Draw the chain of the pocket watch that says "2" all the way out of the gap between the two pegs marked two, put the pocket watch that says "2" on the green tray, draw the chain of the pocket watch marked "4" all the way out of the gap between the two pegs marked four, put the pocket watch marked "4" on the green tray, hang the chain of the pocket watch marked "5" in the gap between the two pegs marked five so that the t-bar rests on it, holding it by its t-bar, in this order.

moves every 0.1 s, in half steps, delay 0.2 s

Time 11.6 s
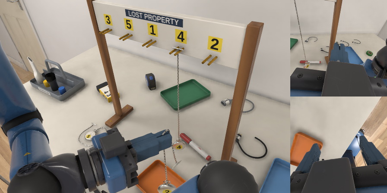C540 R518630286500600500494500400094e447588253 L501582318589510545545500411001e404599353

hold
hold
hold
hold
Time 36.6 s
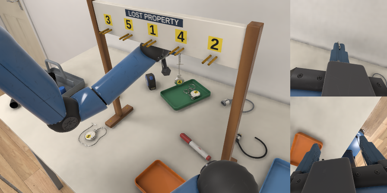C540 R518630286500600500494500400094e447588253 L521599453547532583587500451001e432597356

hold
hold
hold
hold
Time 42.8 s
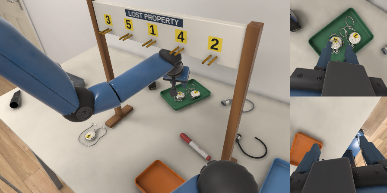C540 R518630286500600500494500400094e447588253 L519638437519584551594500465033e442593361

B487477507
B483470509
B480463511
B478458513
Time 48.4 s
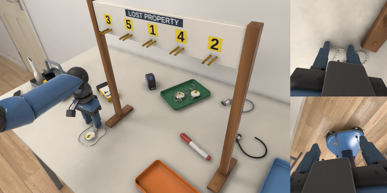C540 R484630242500600500507500400094e418588200 L428660407500600500586500449042e396579337

hold
hold
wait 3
L498488499501500498500
L500466497503500497500
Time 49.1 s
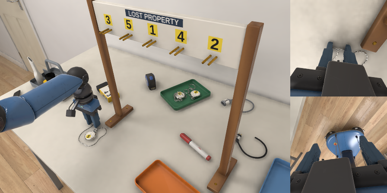C540 R484630242500600500507500400094e418588200 L428660407500600500585500448028e396579337

L501440493508504494500
L500420484512506492500
L498408477518508489500
L498402475522510487500
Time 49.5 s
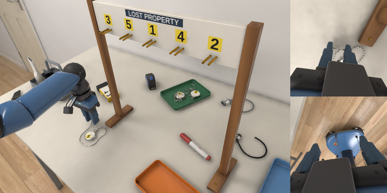C540 R484630243500600500507500400094e418588200 L428653406503600504585499447028e394584331

L499400473523512485500
L501400474521512484500
L500400476520512483500
L500400476520512483500
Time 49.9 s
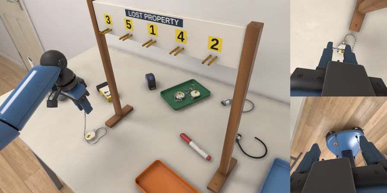C540 R484630242500600500507500400094e418588200 L428631401514597519581500441028e388592319

L501400474520512483500
L501400474520512483500
L501402474521512481500
L501404477520512480500
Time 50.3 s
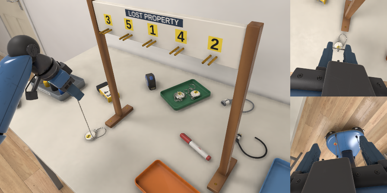C540 R484630243500600500507500400094e418588200 L427612396526592530576500435028e385595312

L500412482516510482500
L499420489513508485500
L500430494513508488500
L500438497513508488500
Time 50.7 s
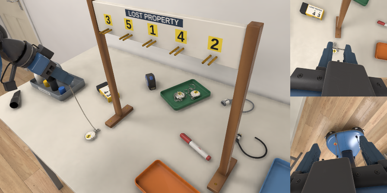C540 R484630242500600500507500400094e418588200 L427589390543580541570500428028e382596310

L500440497512508486500
L498440496510506488500
L494442492509506489500
L495444488509506489500
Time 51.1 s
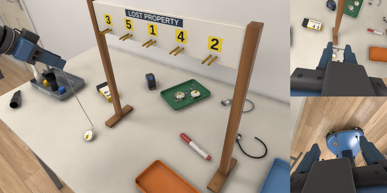C540 R484630242500600500507500400094e418588200 L427574389553571546565500424028e382594314

L500448484508506488500
L507450482508504488500
L516458485509502489500
L527470487508498491500
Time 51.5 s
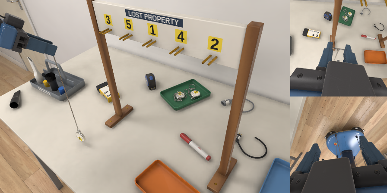C540 R484630242500600500507500400094e418588200 L427562387561564548562500421028e381593318

L539482491505496494500
L551492493505494494500
L561496494506492492500
L565496492506490492500
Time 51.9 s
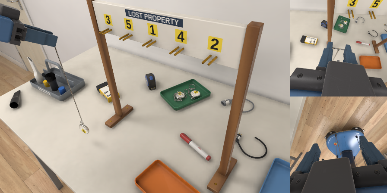C540 R484630242500600500507500400094e418588200 L432555384564557551562500422028e384593318

L569494490506488492500
L572496490506488492500
L570496489506490492500
L566496491506490492500
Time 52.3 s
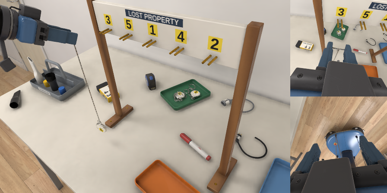C540 R484630242500600500507500400094e418588200 L445555383563552558567500426028e390594313

L560496491508490494500
L553494490507492495500
L543496492505492494500
L535496493504494495500
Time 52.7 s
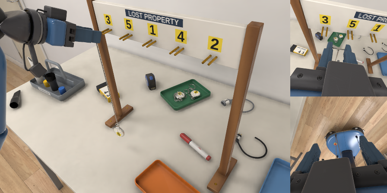C540 R484630242500600500507500400094e418588200 L462554380560545566574500433028e396594308

L526498494504496498500
L518496494504496498500
L508498497
hold
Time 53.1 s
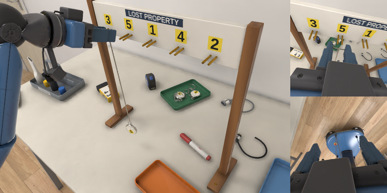C540 R484630242500600500507500400094e418588200 L470553379558541570577500436028e399593306

hold
hold
hold
hold
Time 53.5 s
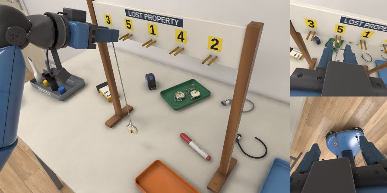C540 R484630242500600500507500400094e418588200 L471553378558540571578500437028e400593305

L499498502
hold
hold
hold
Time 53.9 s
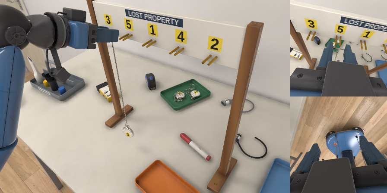C540 R484630242500600500507500400094e418588200 L471553378558540571578500437028e400593305

hold
hold
hold
hold
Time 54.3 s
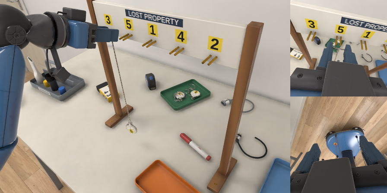C540 R484630242500600500507500400094e418588200 L471553379558540571578500437028e400593306

hold
hold
hold
hold
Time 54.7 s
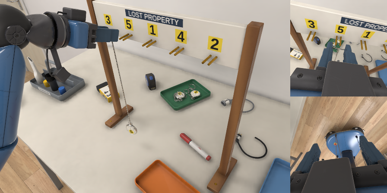C540 R484630242500600500507500400094e418588200 L471553379558540571578500437028e400593306

hold
hold
hold
hold
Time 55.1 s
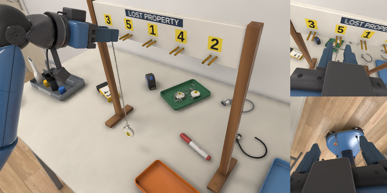C540 R484630242500600500507500400094e418588200 L471553379558540571578500437028e400593306

hold
hold
hold
hold
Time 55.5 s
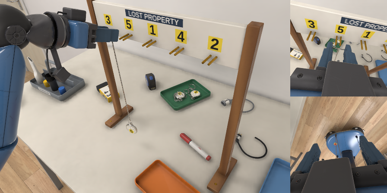C540 R484630242500600500507500400094e418588200 L471553379558540571578500437028e400593306

hold
hold
hold
hold
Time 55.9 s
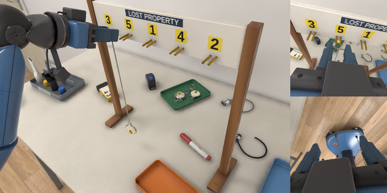C540 R484630242500600500507500400094e418588200 L471553379558540571578500437028e400593306

hold
hold
hold
hold
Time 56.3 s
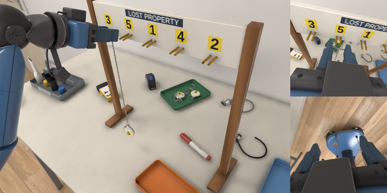C540 R484630242500600500507500400094e418588200 L471553379558540571578500437028e400593306

hold
hold
hold
L500500503
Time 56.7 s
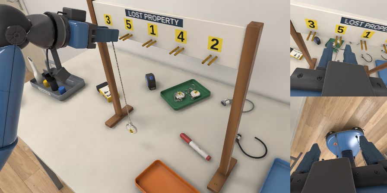C540 R484630242500600500507500400094e418588200 L471553379558540571578500437028e400593306

L505502507
L508502509
L511502512
L512504513
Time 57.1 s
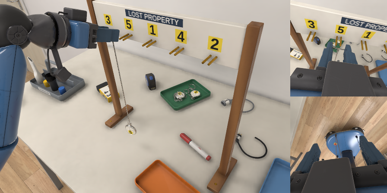C540 R484630242500600500507500400094e418588200 L471554379558540571578500437028e400593306

L510506513
L510506513
L511506512
L511508512
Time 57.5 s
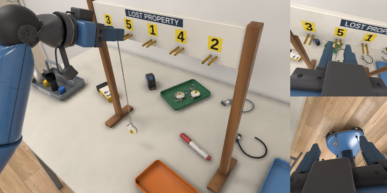C540 R484630242500600500507500400094e418588200 L474555382558540571578500437028e401592307

L510508513
L510506513
L509506511
L506504508
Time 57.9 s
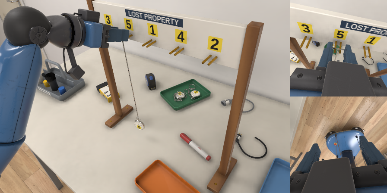C540 R484630242500600500507500400094e418588200 L476557385558540571578500437028e402592308

L503504505
L502504501
hold
hold
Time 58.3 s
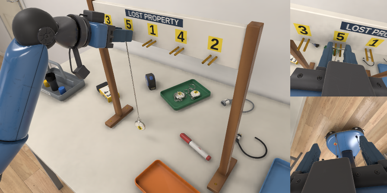C540 R484630242500600500507500400094e418588200 L478558387558540571578500437028e402592309

hold
L500500500500500500514
hold
hold
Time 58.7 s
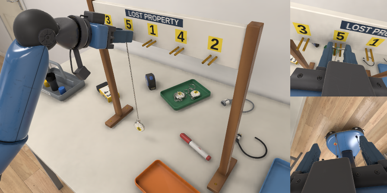C540 R484630242500600500507500400094e418588200 L478559387558540571578500437028e402592308

hold
hold
hold
L494498495
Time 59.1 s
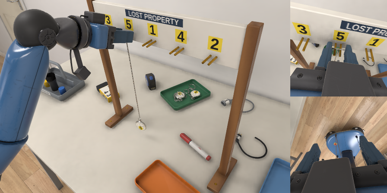C540 R484630242500600500507500400094e418588200 L478559387558540571578500437038e402592308

L488496487
L480494475
L472494465
L465492457
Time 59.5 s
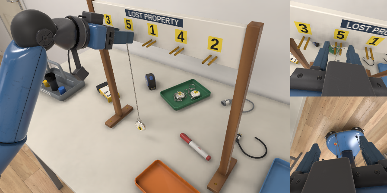C540 R484630242500600500507500400094e418588200 L477558386558540571578500437042e401592308

L461490451
L461490451
L464492456
L470494464
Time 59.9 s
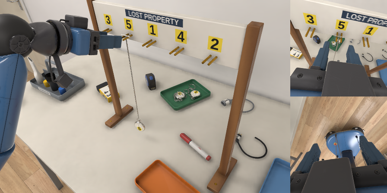C540 R484630242500600500507500400094e418588200 L470557377558540571578500437042e397595303

L479494472
L486496483
hold
hold
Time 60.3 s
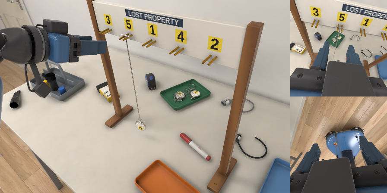C540 R484630242500600500507500400094e418588200 L464555369558540571578500437042e393597298

hold
hold
hold
hold
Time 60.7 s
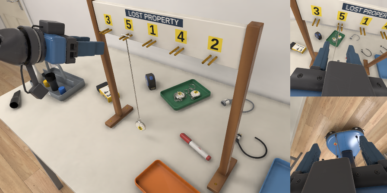C540 R484630242500600500507500400094e418588200 L462555368558540571578500437042e392597298

hold
hold
hold
hold
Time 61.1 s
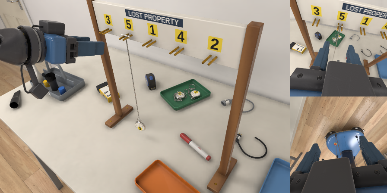C540 R484630242500600500507500400094e418588200 L462555368558540571578500437042e392597298

hold
hold
hold
hold
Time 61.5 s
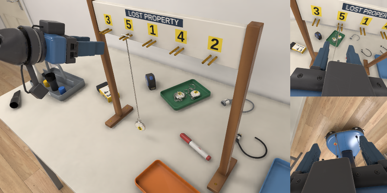C540 R484630242500600500507500400094e418588200 L462555368558540571578500437042e392597298

done
